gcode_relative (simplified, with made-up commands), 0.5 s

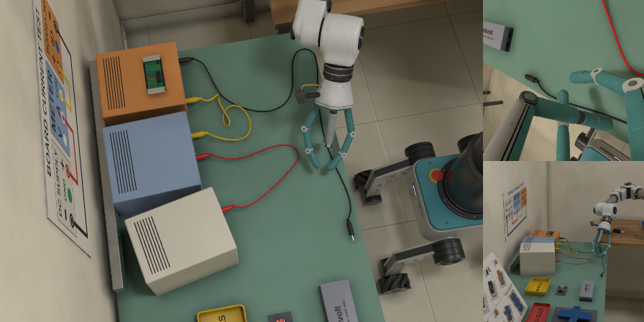R 494 37 74, 18 63 -75, -20 -72 -66, 43, tips 0 53 155, 13 8 200, -14 7 200. Camera 719 504 1351, -4 -37 -93, -99 15 -2

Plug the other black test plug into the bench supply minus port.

G91 G1 X-20.8 Y61.0 Z-16.0 A0.8 B-0.3 C12.2 S43.2
